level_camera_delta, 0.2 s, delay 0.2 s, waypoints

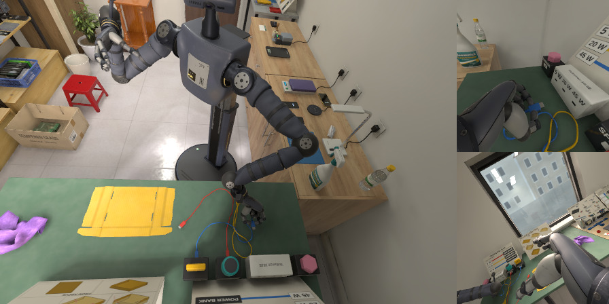R -314 433 675, 74 36 -57, -56 -13 -81, 96, tips 15 -12 123, 21 106 124, 4 106 125, -13 107 122, -28 104 102. L 215 860 246, 4 77 -64, -100 0 -6, 4, tips 18 -33 107, 18 -59 108, 7 -45 62, -10 -43 55, -22 -42 51. Base. Camera 917, 10 81 58, 99 -13 0

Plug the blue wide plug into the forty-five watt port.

R500500500 L501500500500500500496t501490495i502510494m500500500r500500500l501501500 B500500500
